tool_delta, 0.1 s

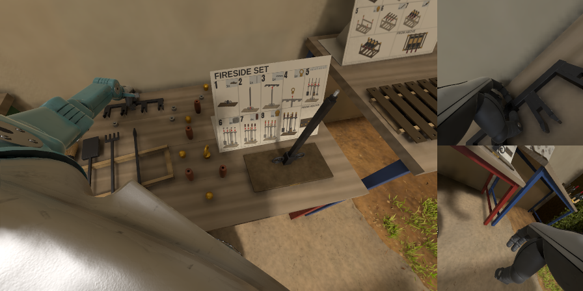R 346 685 -304, 0 100 0, 55 1 84, 50, tips 15 14 125, 21 80 125, 4 79 125. L -401 629 608, 0 100 0, 21 0 -98, 8, tips 19 -30 106, 22 -63 108, 6 -43 68. Base. Head 33 59. Camera 1245, 0 85 52, 100 0 0

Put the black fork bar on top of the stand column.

R500500500500500500501t500500500i500500500m500500500 L501500500500500501492t499485492i499517491m500500498 B500500500
